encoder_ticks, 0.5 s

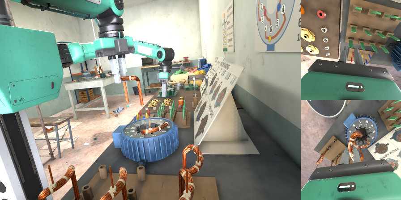R joints 105 29 -95 106 -77 87 111, 532 -65 1072, 1 2 -100, 57 82 2, 13. L joints 98 52 -111 93 100 -81 38, 594 340 923, -14 -1 -99, -1 -100 1, 21. Torso joints 635. Base. Camera 749 -571 1122, -25 94 -23, 97 22 -13
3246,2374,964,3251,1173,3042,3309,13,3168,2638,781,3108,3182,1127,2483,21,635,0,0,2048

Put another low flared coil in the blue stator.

3252,2323,948,3273,1178,3018,3628,0,3167,2638,781,3108,3182,1128,2483,21,635,0,0,2048
